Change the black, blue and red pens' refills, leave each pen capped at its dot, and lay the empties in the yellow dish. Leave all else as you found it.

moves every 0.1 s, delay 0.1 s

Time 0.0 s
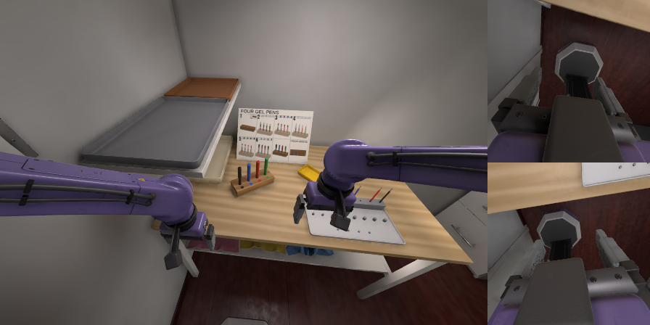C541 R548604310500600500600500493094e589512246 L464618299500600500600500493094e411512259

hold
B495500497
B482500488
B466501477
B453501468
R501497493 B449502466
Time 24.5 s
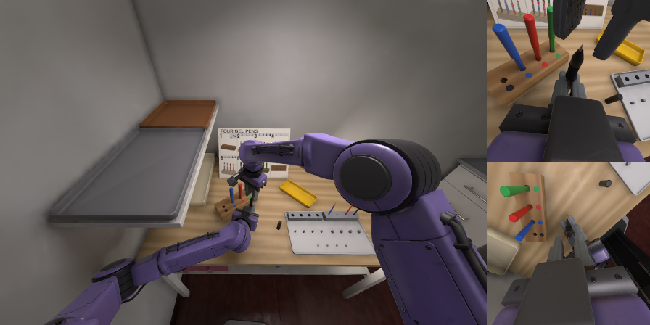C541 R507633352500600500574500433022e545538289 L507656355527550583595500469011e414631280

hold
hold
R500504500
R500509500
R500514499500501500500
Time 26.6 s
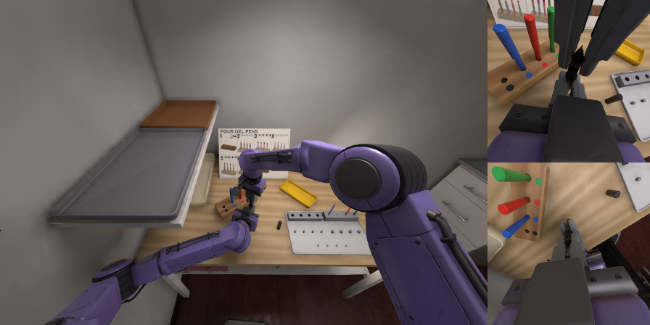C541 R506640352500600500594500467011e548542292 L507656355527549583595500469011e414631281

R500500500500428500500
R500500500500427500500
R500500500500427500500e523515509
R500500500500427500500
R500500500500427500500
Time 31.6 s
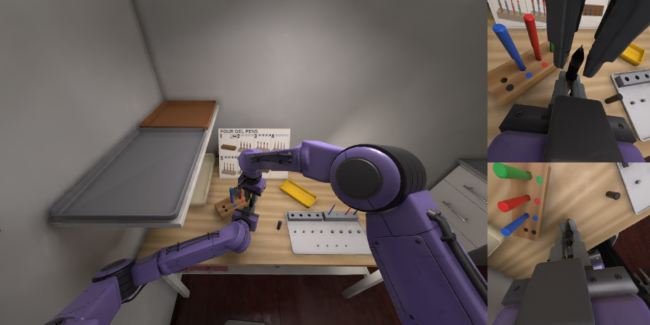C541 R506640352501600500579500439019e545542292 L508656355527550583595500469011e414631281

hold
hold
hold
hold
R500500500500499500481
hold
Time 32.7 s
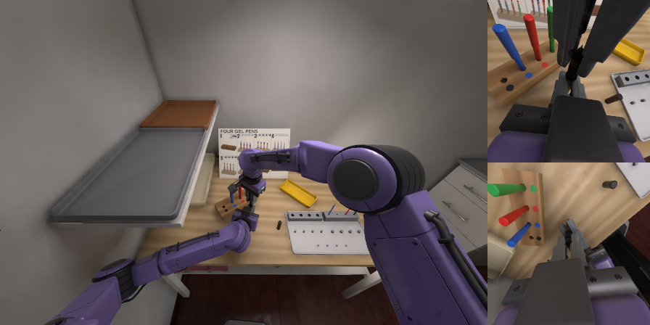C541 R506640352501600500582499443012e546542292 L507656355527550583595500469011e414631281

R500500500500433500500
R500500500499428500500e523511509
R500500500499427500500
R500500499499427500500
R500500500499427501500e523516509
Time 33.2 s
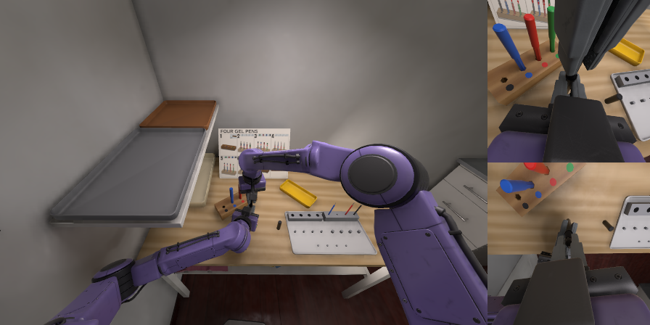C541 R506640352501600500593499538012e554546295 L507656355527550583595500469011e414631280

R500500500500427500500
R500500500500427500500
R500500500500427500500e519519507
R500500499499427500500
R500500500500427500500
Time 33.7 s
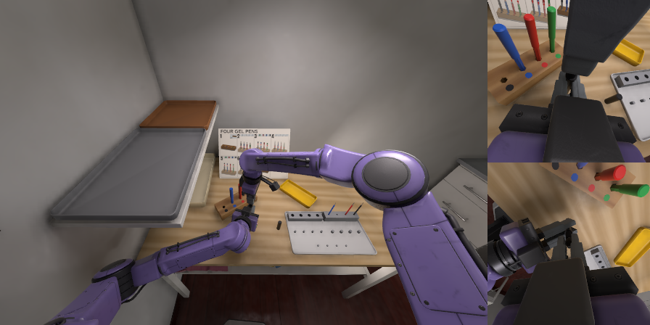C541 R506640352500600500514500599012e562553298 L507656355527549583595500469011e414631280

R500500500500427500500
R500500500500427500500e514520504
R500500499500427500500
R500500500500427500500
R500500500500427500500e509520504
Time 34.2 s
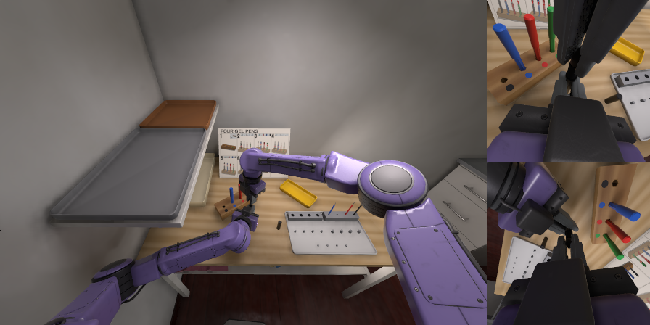C541 R506640352500600500421500562012e568560300 L507655355527549583595500469011e414631280

R500500500500427500500
R500501500500427500500
R500501500499427500500e508520501
R500501500499427500500
R500500500500430500500
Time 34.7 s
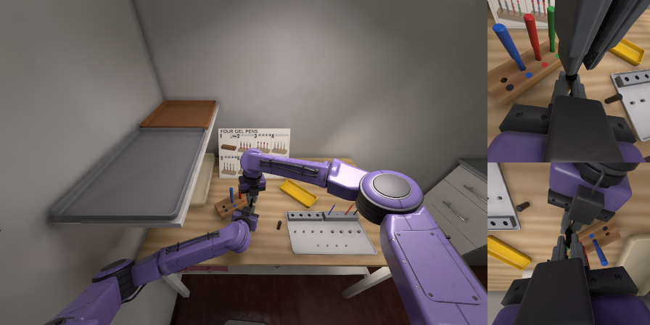C541 R506640352500600500407500463012e571569301 L507656355527550583595500469011e414631280

R500500500500434500500e506518500
R500500499500446500500
R500500499500461500500
R500500500500477500514
R500501500500489500508
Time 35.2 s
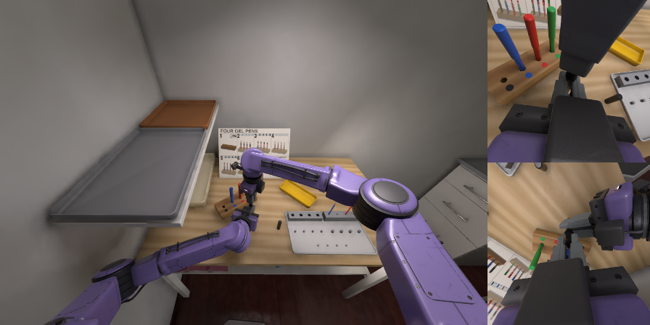C541 R506639352500600500454500411026e572573301 L507655355527549583595500469011e414631281

hold
hold
hold
R500499500500500500504
hold
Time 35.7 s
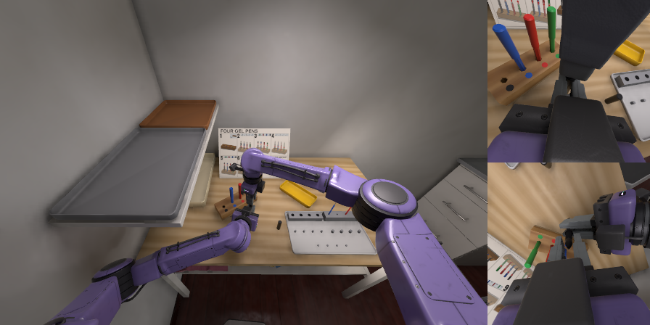C541 R506640352500600500457500410020e572574301 L507655355527550583595500469011e414631281

hold
R500500499500513500500
R500500499500535500500
R500500499500555500500e497488500
R500500500500567500500
R500500500500572500500
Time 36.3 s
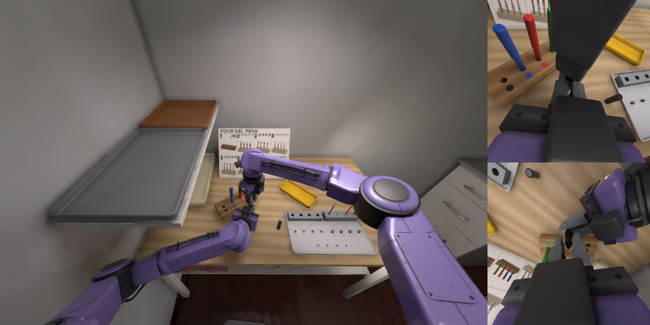C541 R506640352500600500419500441020e572570301 L507655355527550583595500469011e414631281

R500500500500573500500e494482499
R500500500500573500500
R500499500500573500500e493483498
R500499500500573500500
R500499500500573500500e491482497
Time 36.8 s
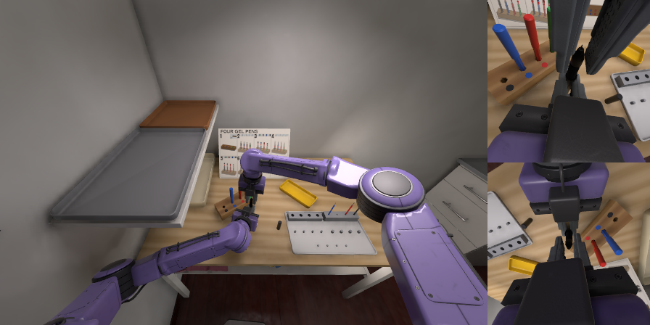C541 R506640352500600500408500540020e569563300 L507656355527550583595500469011e414631281

R501500500500573500500
R500500500500573499500e489482496
R500500500500573499500
R500499500500573500500
R500499500500573500500e486482495
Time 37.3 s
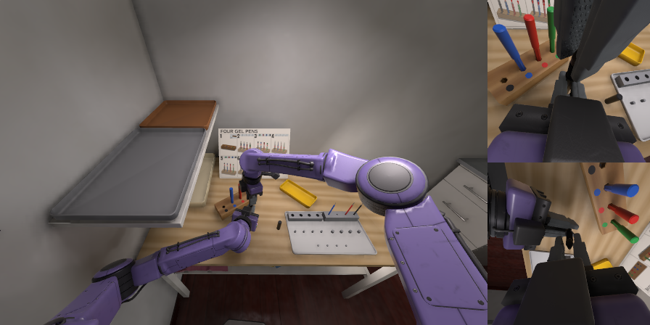C541 R506640352500600500488500599020e564555299 L507656355527550583595500469011e414631281

R500499500500573500500
R501500500500573500500
R500500500500573500500e483484493
R500500500500574500500
R500499500500573500500
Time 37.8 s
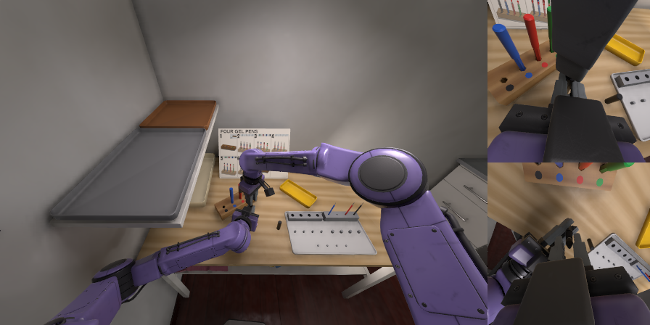C541 R506640352500600500580500560020e557548296 L507656355527550583595500469011e414631281

R500499500500573500500e480486492
R501499500500573500500
R500500500500573500500
R500500500500573500500
R500499500500560500500e482493492
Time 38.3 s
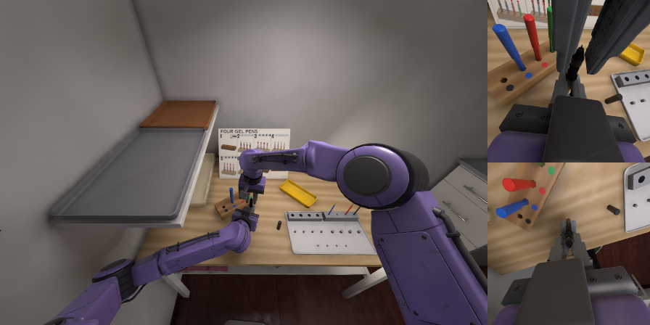C541 R506640352500600500592500461020e548543293 L507656355527550583595500469011e414631281

R500497501501538500500
hold
R501498500
R500499500500501500500
hold
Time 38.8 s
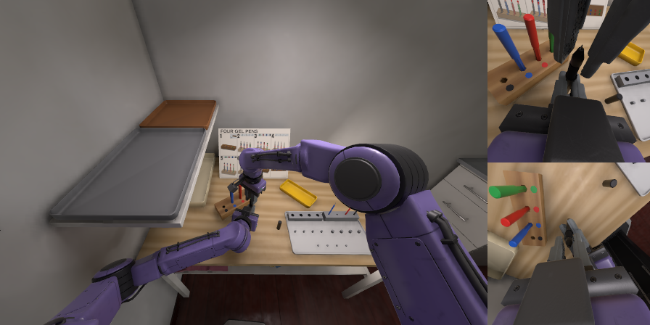C541 R506639352500600500574500433020e545541291 L507656355527550583595500469011e414631281

hold
R500500499
hold
hold
R500500500500500500480
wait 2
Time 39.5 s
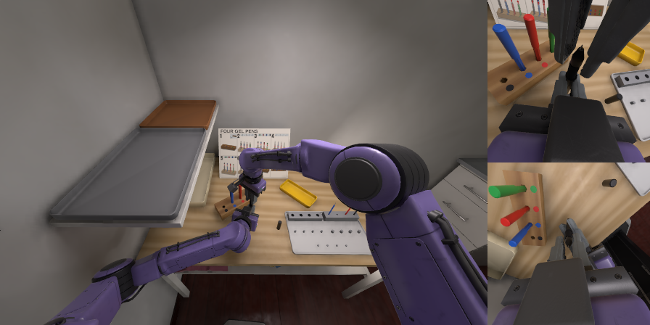C541 R506639352500600500574500433012e545541291 L507656355527550583595500469011e414631281

hold
R500500500500496500500
R500500500500477500500
R500500500500455500500
R500500500500437500500e522509509
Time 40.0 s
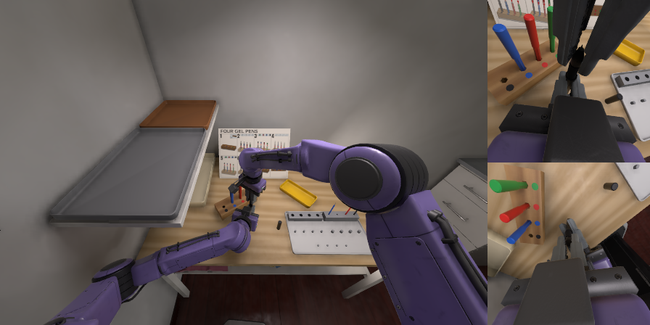C541 R506639352500600500586500450012e547542292 L507656355527550583595500469011e414631281

R500500500500430500500
R500500500500428500500
R500500500500427500500
R500500500500427500500e522516510
R500501500500427500500
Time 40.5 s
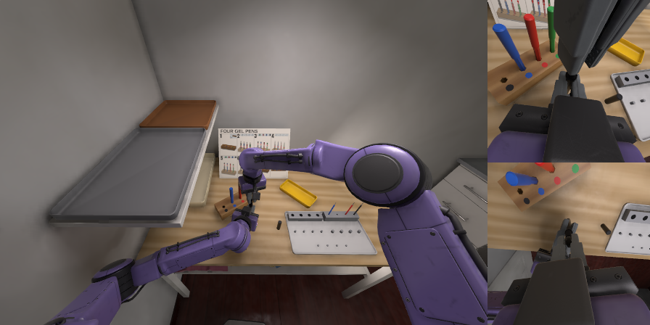C541 R506639352500600500588500547012e556546295 L507656355527550583595500469011e414631281

R500501500500427500500
R501501500500427500500
R500500500500427500500e517519507
R500500499500427500500
R500500500500427500500
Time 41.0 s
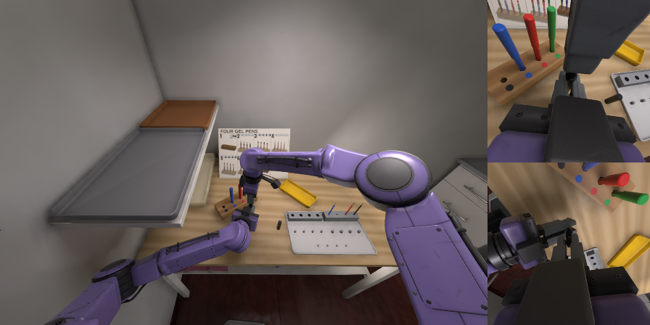C541 R506639352500600500503500600012e564554298 L507656355527549583595500469011e414631280

R500501500500427500500e513520505
R500501500500427500500
R500501500501427500500e512520504
R500501500501427500500
R500501499500427500500e510521503
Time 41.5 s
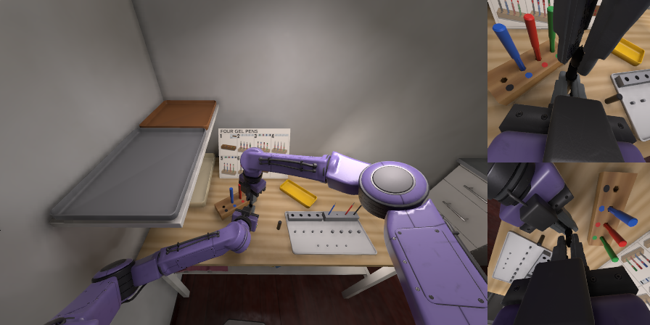C541 R506639352500600500415500553012e569561300 L507656355527550583595500469011e414631280

R500501499500427500500
R500501499500427500500
R500501500500427500500e506521502
R500501499500428500500
R500501499500432500500
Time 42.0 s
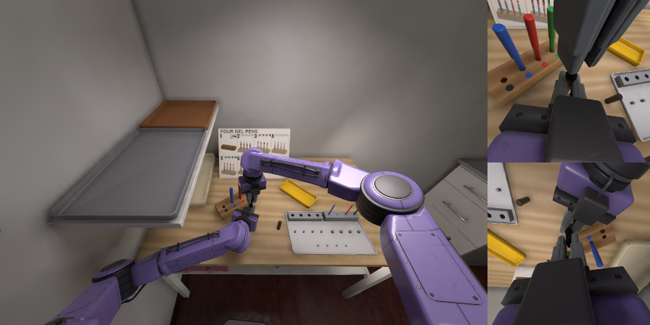C541 R506639352500600500411500454012e572569301 L507656355527549583595500469011e414631280

R500501500500438500500e503517501
R500501500500453500500
R500501499500469500514
R500501499500484500508
hold
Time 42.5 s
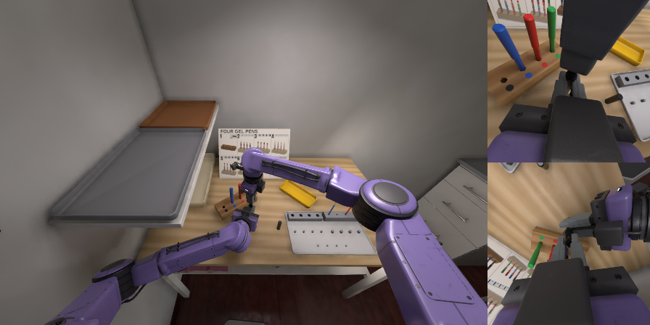C541 R506639352499600500456500410012e573574301 L508656355527549583595500469011e414631280

hold
hold
hold
R500500500500504500500
R500500500500523500500
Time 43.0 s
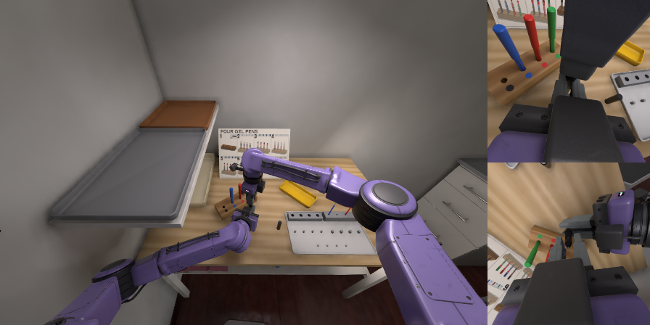C541 R506640352500600500457500410020e573574301 L507656355527550583595500469011e414631280

R500500500500545500500e497488500
R500499500500563500500e496485500
R500499500500570500500
R500499500500573500500e495483499
R500500500500573500500
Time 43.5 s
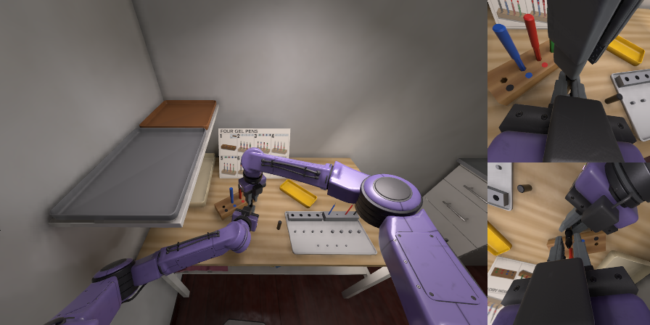C541 R506639352500600500405500468020e571568301 L507656355527550583595500469011e414631281

R500500500500573500500
R500500500500573500500e492482498
R500499500500573500500
R500499500500573500500
R500499500500573500500e489481497
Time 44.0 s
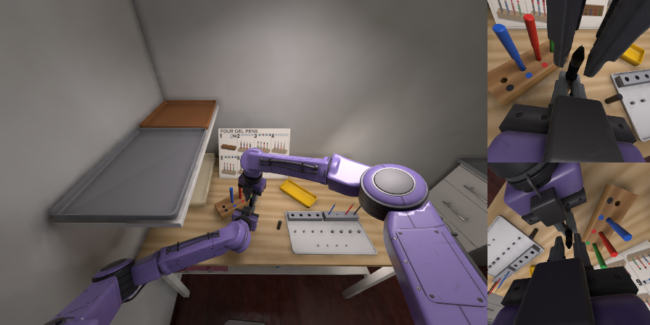C541 R506639352500600501425499566020e568560300 L507655355527550583595500469011e414631281

R500500500499573500500
R500500500499573500500
R500500500500573500500e487483495
R500499500500573500500
R500499500500573500500
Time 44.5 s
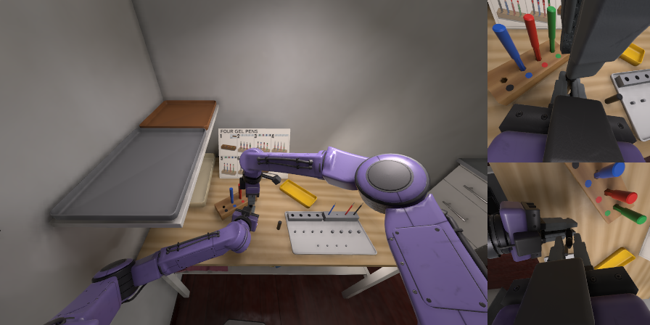C541 R506639352500600500519500598020e563553298 L507656355527550583595500469011e414631281

R501499500500573500500
R501500500500573500500e482483493
R500500500500573500500
R500500500500574500500
R500499500500573500500e480487492
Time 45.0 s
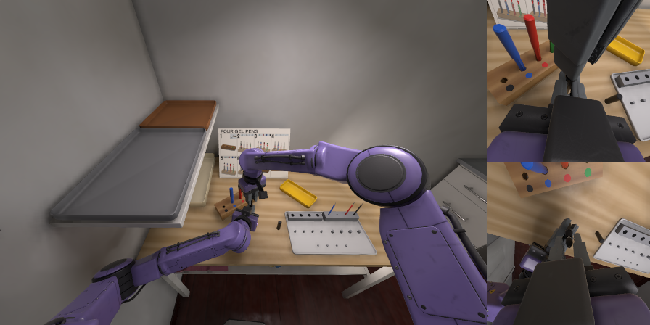C541 R506640352500600500594500533020e555546295 L507656355527550583595500469011e414631281

R500499500500573500500
R500499500500573500500
R500499500500569500500
R501500500500550500500
R500500500
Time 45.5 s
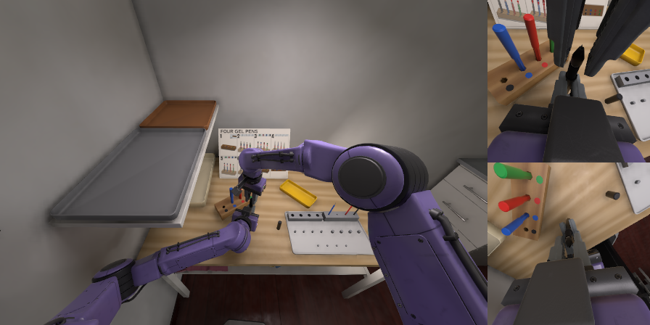C541 R506639352500600500580500440020e546542292 L507656355527550583595500469011e414631281

R500500500500510500500
hold
hold
hold
R500500500500500500480
hold
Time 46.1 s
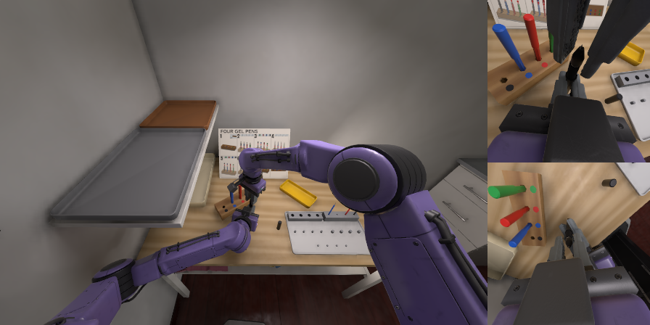C541 R506639352500600500574500433020e545541291 L507656355527550583595500469011e414631281

hold
hold
R500499500
R500498500
R500497499500487500500
R500498499500465500500e515504505
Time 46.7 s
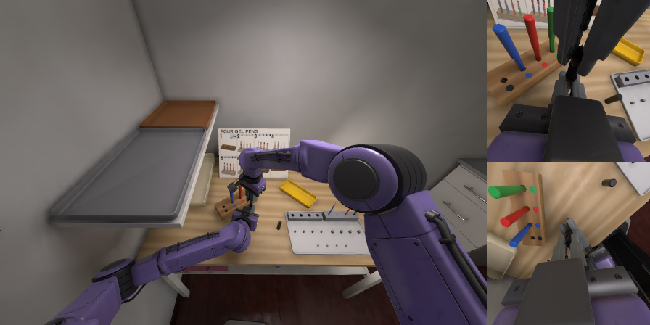C541 R506639352500600500576500435011e545541291 L508656355527549583595500469011e414631281

R500498500500445500500
R500499500500433500500
R501499500500429501500
R500499500500427500500
R500499500500427500500e523515509
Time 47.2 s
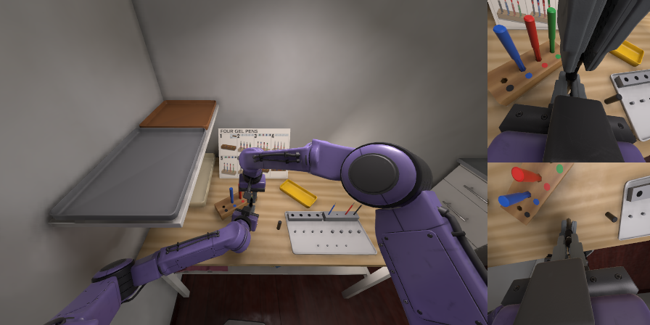C541 R506639352500600500598500518011e554544294 L507655355527549583595500469011e414631280

R500499500500427500500
R500499500500427500500
R500499500500427500500
R500499500500427500500e517518507
R500499500500427500500
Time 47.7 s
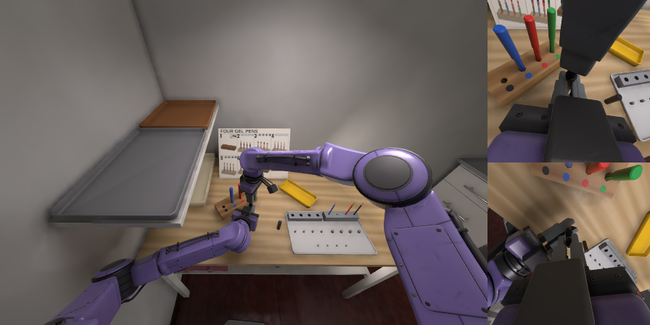C541 R506639352500600500534500594011e562551298 L507655355527549583595500469011e414631280

R500499500500427500500
R500499500500427500500e514520505
R500499500500427500500
R500499500500427500500
R500499500500427500500e510520504
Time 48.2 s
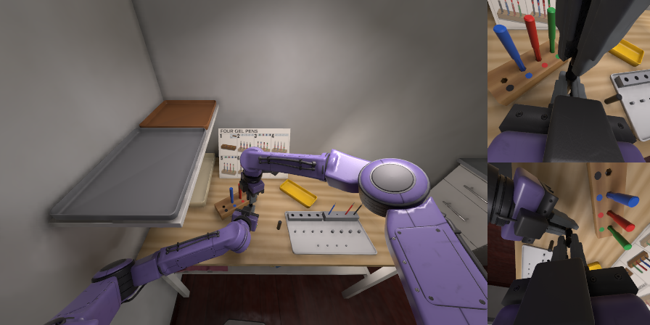C541 R506639352500600499436501577011e567559300 L507655355527549583595500469011e414631280

R500499500500427500500
R500499500500427500500
R500500500500427501500e508518502
R500499499500427501500
R500499499500427501500e508519501
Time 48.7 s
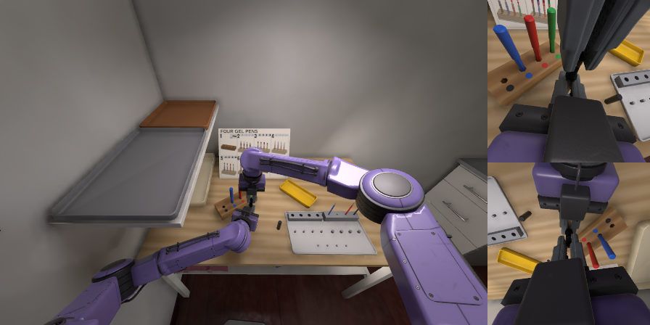C541 R506639352500600499401500483011e571567301 L507656355527549583595500469011e414631280

R500499499501427500500
R500501500500427500500e504520501
R500500500500440500500
R500497500500462500500
R500495500
